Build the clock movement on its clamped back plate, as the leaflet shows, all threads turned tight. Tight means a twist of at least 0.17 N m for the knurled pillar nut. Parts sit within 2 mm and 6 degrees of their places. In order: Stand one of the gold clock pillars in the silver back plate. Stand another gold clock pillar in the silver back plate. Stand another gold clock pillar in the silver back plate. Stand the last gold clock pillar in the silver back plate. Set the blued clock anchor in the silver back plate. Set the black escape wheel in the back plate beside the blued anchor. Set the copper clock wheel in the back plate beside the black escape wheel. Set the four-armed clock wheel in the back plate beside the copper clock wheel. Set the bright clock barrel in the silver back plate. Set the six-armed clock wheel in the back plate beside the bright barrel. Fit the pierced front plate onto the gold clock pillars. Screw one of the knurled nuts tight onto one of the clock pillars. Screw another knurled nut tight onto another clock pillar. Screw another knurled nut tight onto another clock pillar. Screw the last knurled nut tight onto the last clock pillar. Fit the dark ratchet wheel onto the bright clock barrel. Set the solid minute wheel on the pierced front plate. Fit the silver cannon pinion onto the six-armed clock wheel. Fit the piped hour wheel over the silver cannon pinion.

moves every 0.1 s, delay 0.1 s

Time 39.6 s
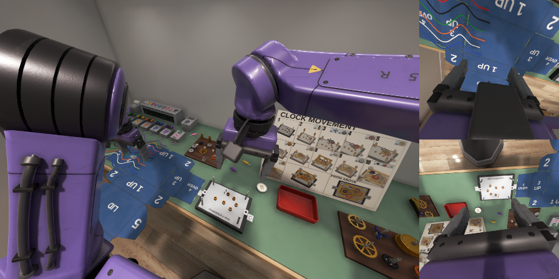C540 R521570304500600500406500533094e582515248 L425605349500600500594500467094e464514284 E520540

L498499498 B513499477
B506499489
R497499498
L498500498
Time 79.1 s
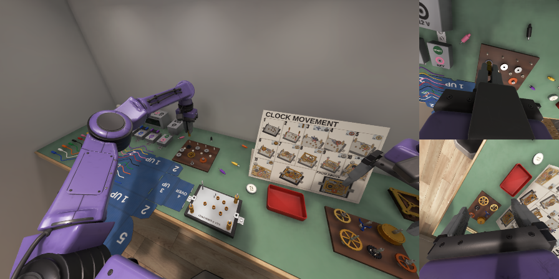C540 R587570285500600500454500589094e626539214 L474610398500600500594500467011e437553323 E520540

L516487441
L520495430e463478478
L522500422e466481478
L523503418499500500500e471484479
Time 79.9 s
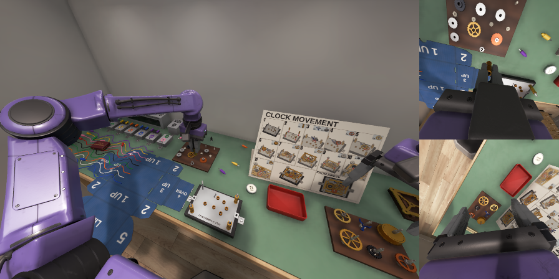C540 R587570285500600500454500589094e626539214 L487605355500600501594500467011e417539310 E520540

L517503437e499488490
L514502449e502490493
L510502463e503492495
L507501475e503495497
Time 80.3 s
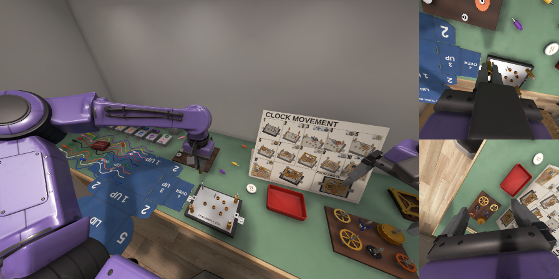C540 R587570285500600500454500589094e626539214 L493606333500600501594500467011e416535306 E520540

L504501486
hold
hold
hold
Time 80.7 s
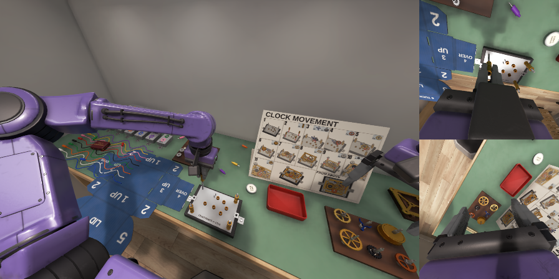C540 R587570285500600500454500589094e626539214 L495607327500600500594500467011e416533305 E520540

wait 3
L499501500
L499502500
L499504500
L500506500
L500509500
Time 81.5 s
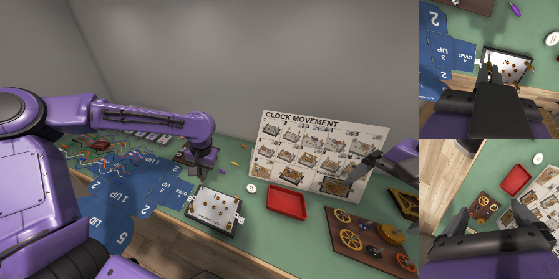C540 R587570285500600500454500589094e626539214 L495607326500600500594500467011e416534305 E520540

L500511500
L500514500
L500517500
L500521500
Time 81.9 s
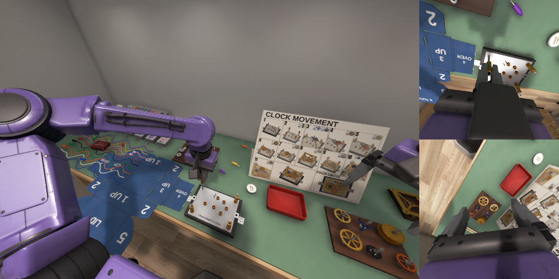C540 R587570285500600500454500589094e626539214 L495610326500600500594500467011e417534306 E520540

L500523500e503508508
L500522499e503509508
L500519499e503508507
L500515499e502506505
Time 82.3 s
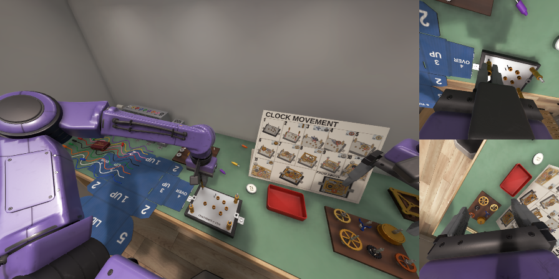C540 R587570285500600500455500589094e626539214 L495618326500600500594500467011e418537308 E520540

L500510500e502505504
L500507500
hold
hold
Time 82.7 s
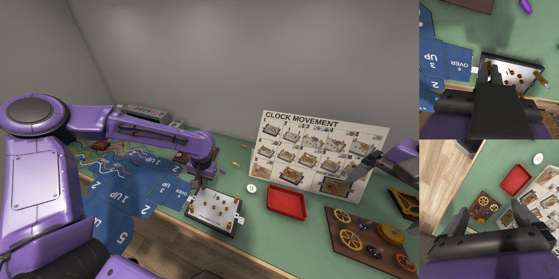C540 R587570285500600500454500589094e626539214 L495622326500600500594500467011e418538310 E520540

hold
hold
L500500500500500501510
L500500500500500501507
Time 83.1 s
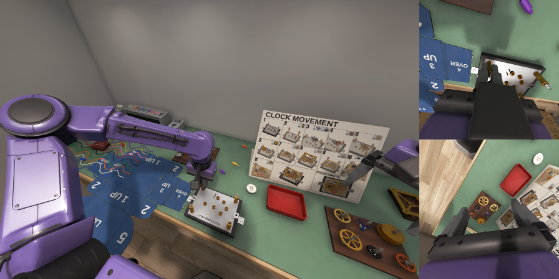C540 R587570285500600500454500589094e626539214 L495623326500600500594500467011e418539310 E520540

hold
hold
L500499500
hold
L500498500
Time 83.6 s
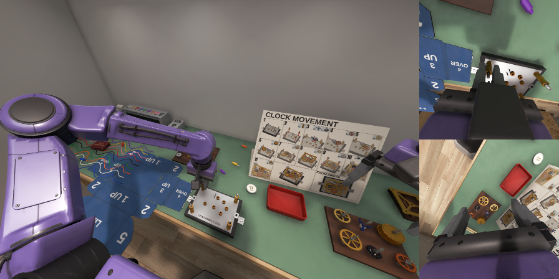C540 R587570285500600500454500589094e626539214 L495623326499600500594501467018e419538310 E520540

L500496500
L500491500
L500485500
L500477500
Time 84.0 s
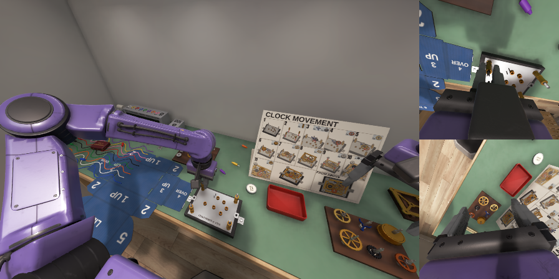C540 R587570285500600500454500589094e626539214 L495621326499600500594501467018e418538310 E520540

L500469499
L500460500e493489488
L500452500e494487486
L500444500e495485484
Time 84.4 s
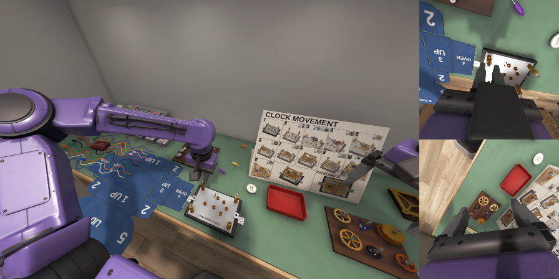C540 R587570285500600500454500589094e626539214 L495610326499600500594501467018e417534306 E520540

L500438500500500500500e497482482
L500433499e500480480
L500431499e503479480
L500431499e506479480
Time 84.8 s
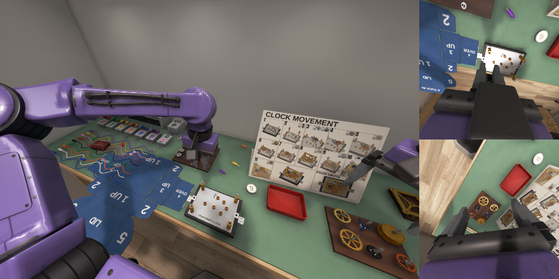C540 R587570285500600500454500589094e626539214 L495592326500600500594500467018e416529301 E520540

L500434500e508480482
L500442500
L500452500e509486489
L500463500e507493495
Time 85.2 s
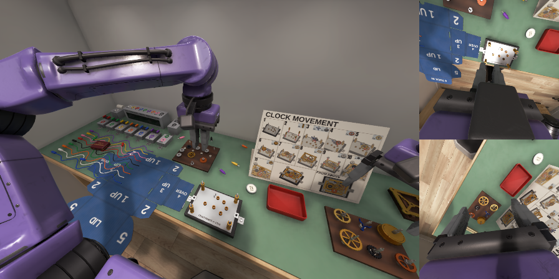C540 R587570285500600500454500589094e626539214 L495568326500600500594500467018e418522294 E520540

L500474500e505498500
L500485501e503500502
L500493500
hold
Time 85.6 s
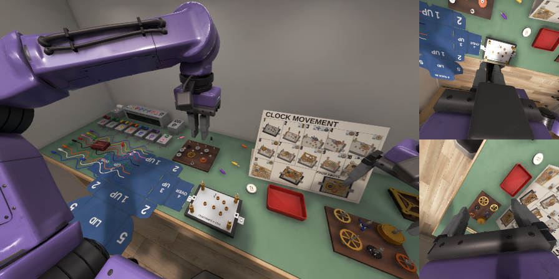C540 R587570285500600500454500589094e626539214 L495559326500600500594500467018e420521293 E520540

hold
hold
L500500500 B500500504
B499500516
B498500534
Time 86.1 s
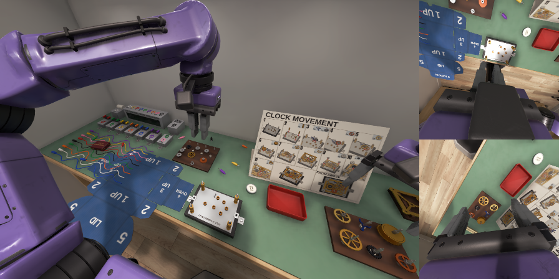C540 R587570285500600500454500589094e626539214 L495559326499600500594501467018e420521294 E520540

L498500500 B497500550
R497499501 B497500561
B497500567
L499500500 B496500569
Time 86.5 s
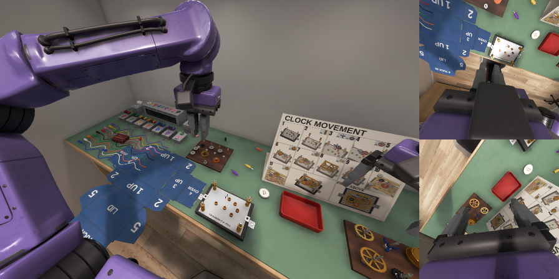C540 R587570285500600500454500589094e626539214 L495559326499600500594501467018e420521293 E520540

B496500564
B497500554
B498500539
B499500523
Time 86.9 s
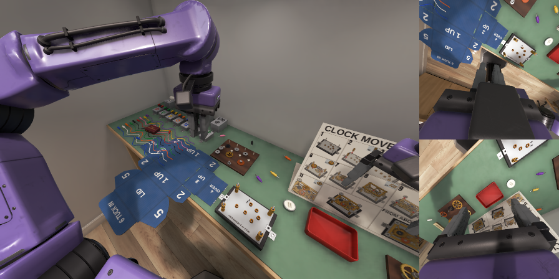C540 R587570285500600500455500589094e626539215 L495559326500600500594500467018e420521293 E520540

L502500500
R502500499 L503500500
hold
hold
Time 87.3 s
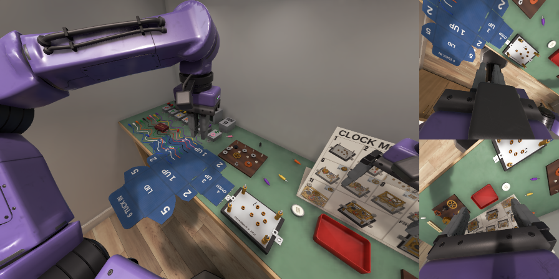C540 R587570285500600500454500589094e626539214 L495559326500600500594500467018e420521293 E520540

hold
hold
hold
hold
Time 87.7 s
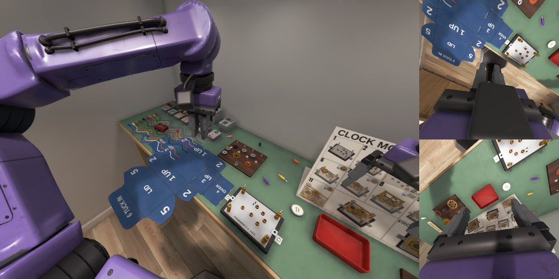C540 R587570285500600500454500589094e626539214 L495559326499600500594501467018e420521293 E520540

E495501
E477504
E449509
E416514
E385520
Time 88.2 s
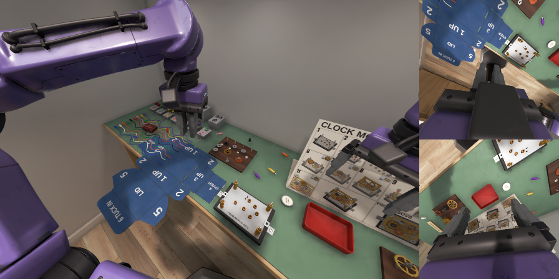C541 R580569295500600500444500583094e627539229 L484559325499600500598501479018e413520283 E513542

E362524
E347526
E343527
E348526
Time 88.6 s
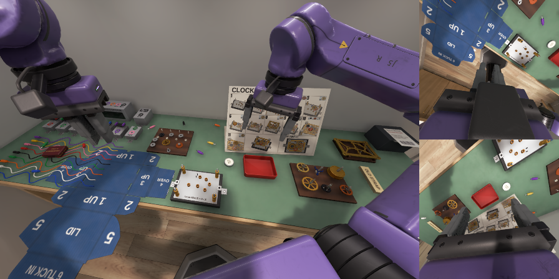C547 R532568328500600500408500539094e607537298 L435557300500600500594501535018e398518227 E480547

E364523
E389519
E421514
E455508
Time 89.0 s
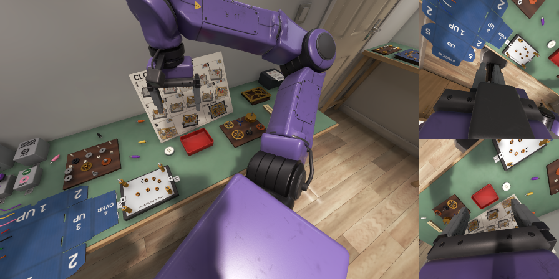C552 R480566331500600500401500488094e560535342 L410555259500600500564501577018e414517177 E450552

hold
hold
hold
hold
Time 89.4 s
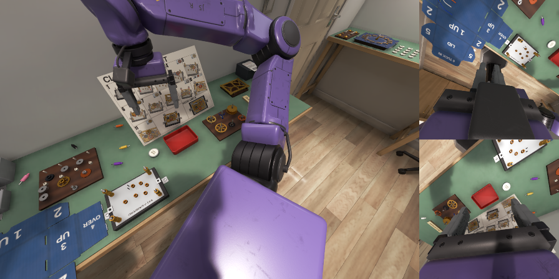C553 R465565326500600500404500473094e542535350 L407555244500600500551501586018e424516164 E441554

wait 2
R503502502500501500500
R506505506500503500500
R512510512500506500500e511518507
R518515519500509500500e516527510
R525522527500513500500
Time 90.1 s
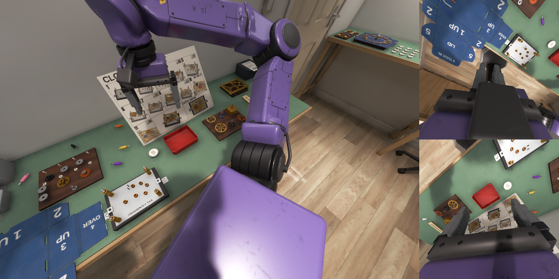C553 R467567328500600500403500476094e544537351 L407555244500600500551500586018e424516164 E441554

R532528534500517500500
R538533539500520500500e534556507
R542536543500522500500e534566504
R543539545500523499500
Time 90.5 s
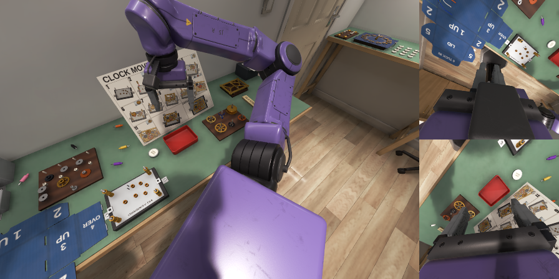C553 R476575338499600500400499493094e553551354 L407555244500600500551500586018e424516164 E441554

R544540547500523499460
R544540546500523499460e536554483
R545540546500524499460e539542476
R546539547501524499461e541526471
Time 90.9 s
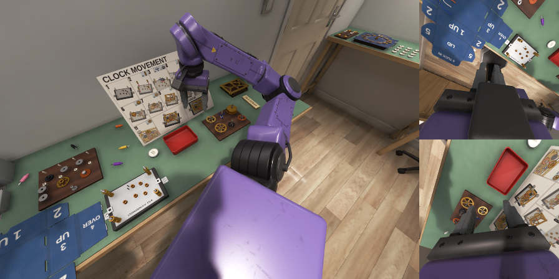C553 R490588354499600499402499519054e564574352 L407555244500600500551500586018e424516164 E441554

R547538548501524499500e538516470
R544536546501523499500e531508473
R540534542501521499500e525507476
R534529536501518499500
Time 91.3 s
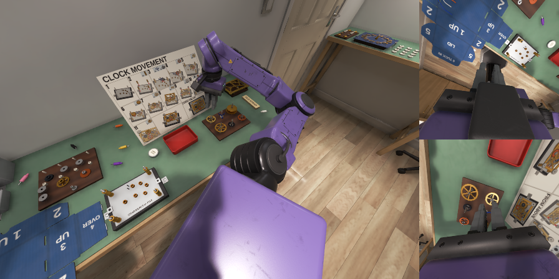C553 R505601369499600499410500545015e577581343 L407555244500600500551500586018e424516164 E441554

R528524529501514499500
R520517521501510499500
R513511514501507500500
R507506508
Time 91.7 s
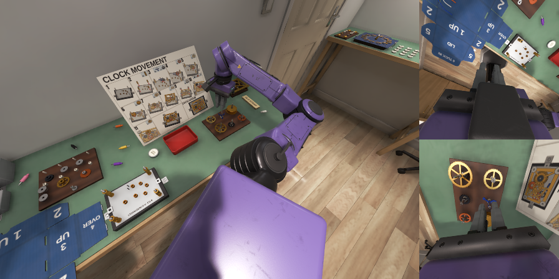C553 R514609379500600500419500559015e582583338 L407555244500600500551501586018e424516164 E441554

R503503504500502500500
hold
R500500500
hold
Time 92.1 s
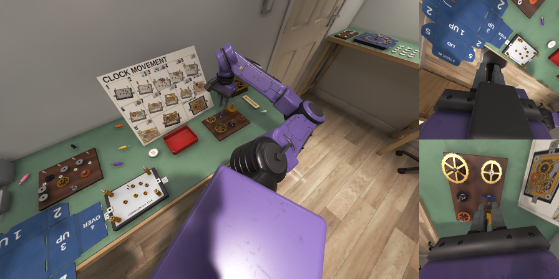C553 R517611382500600500422500563015e582584337 L407555244500600500551501586018e424516164 E441554

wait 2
R500500500
R500501500
R500504500
R500507500
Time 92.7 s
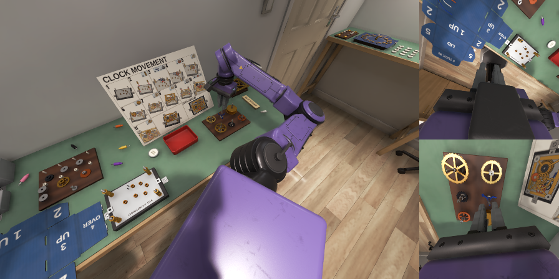C553 R517612382500600500422500563015e582584337 L407555244500600500551501586018e424516164 E441554

R500510500
R501513500
R501515500
R500516500
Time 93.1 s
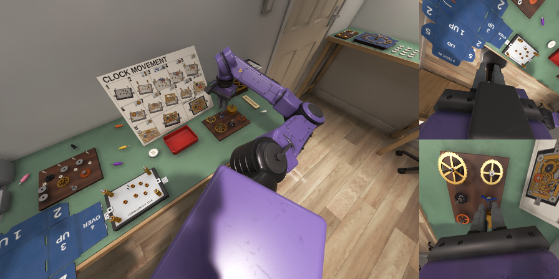C553 R517615382500600500422500563015e583585336 L407555244500600500551501586018e424516164 E441554

R500514500
R500512500
R500508500
R500506500
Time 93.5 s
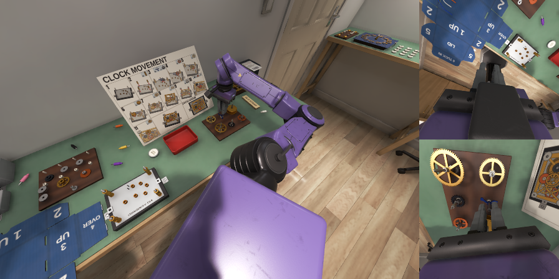C553 R517620382500600500422500563015e583587335 L407555244500600500551501586018e424516164 E441554

hold
hold
hold
R500500499500500500485
hold
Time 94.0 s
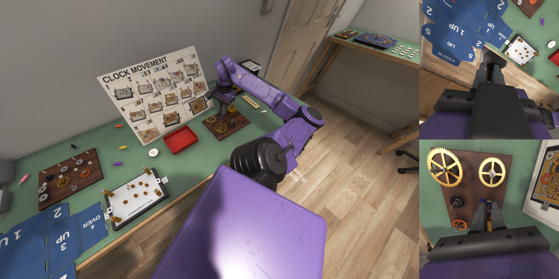C553 R517621382500600500422500563015e583588335 L407555244500600500551501586018e424516164 E441554

hold
R500500500
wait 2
R500498500
R500495500
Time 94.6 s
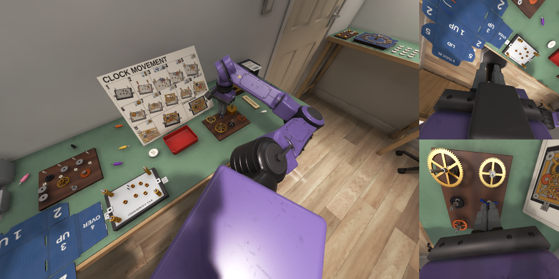C553 R517621382500600500422500563006e583588335 L407555244500600500551501586018e424516164 E441554

R500491500
R500487500
R499482499
R497477497500501500500
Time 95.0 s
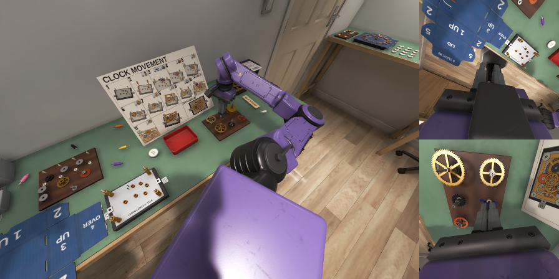C553 R517618382500600500422500563006e583587335 L407555244500600500551501586018e424516164 E441554

R492474491500503500500
R486473485500506500500
R477475475500510500500
R469477466500514500500
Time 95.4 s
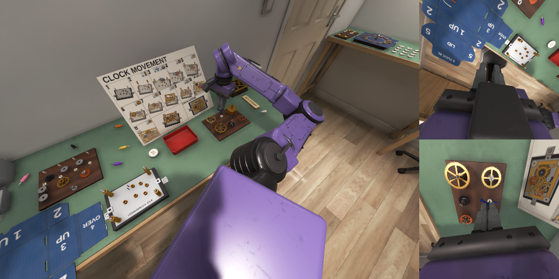C553 R514610379500600500425500566006e582584337 L407555244500600499551501586018e424516164 E441554

R460482456500518500500
R453486448500521500500
R447490442499524500500
R444493439499525500500
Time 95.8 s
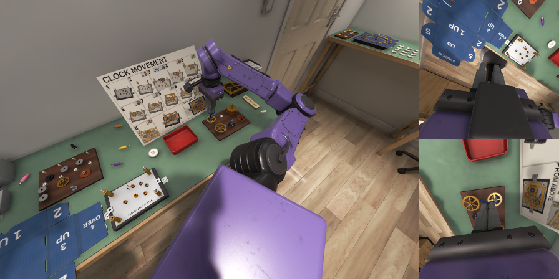C553 R501604364500600501440500580006e577582343 L407555244500600499551501586018e424516164 E441554

R443494438500526501500
R443495438500526501500
R443495437500526501500
R443495437499526501500
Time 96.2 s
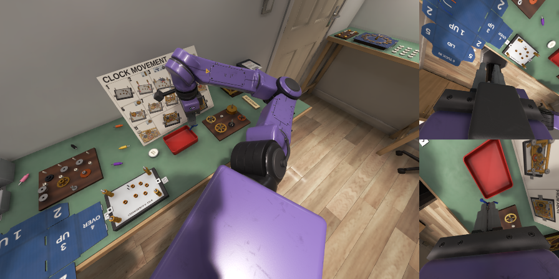C553 R482602344501600501466499594006e564572353 L407555244500600499551501586018e424516164 E441554

R442494436499526502500
R442493436498526502500
R441493435498526502500
R442493435498526502500
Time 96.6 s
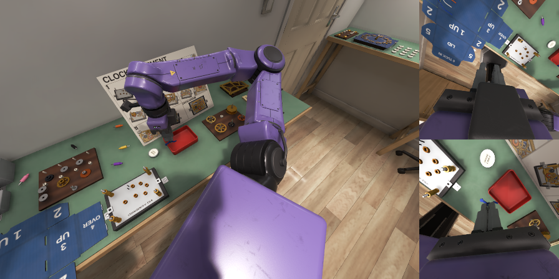C553 R466600326501600502491498600006e542551357 L407555244500600499551501586018e424516164 E441554

R443494437499525501500
R446496440499524501500
R451500447499521501500
R459506454499518502500
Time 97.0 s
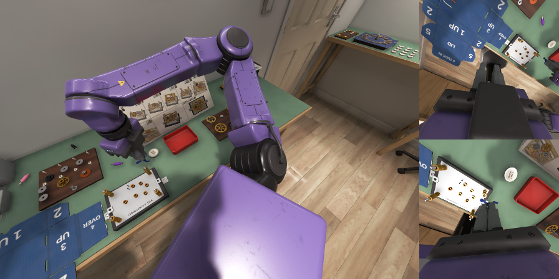C553 R446598303501600501523498597006e516540352 L407555244500600499551501586018e424516164 E441554

R468514465499514502500
R477521475499510501500
R486526485499506501500
R492528493
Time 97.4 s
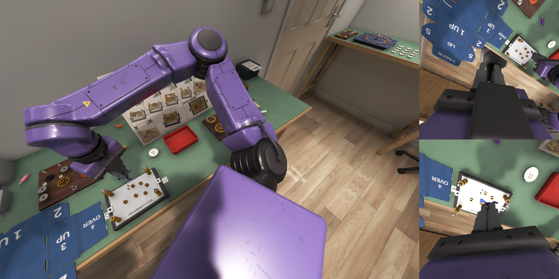C553 R436601292501600501537499593006e500539346 L407555244500600500551501586018e424516164 E441554

R497526497
R499522500
R500516500
R500511500
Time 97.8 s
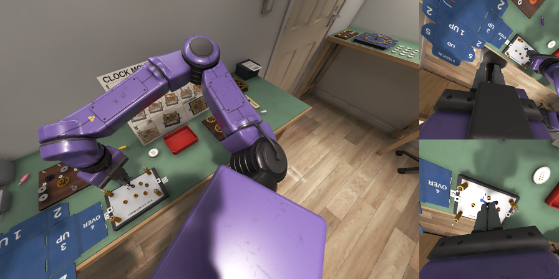C553 R434611290500600500539500592006e496542345 L407555244500600500551501586018e424516164 E441554

R500506500
hold
hold
hold
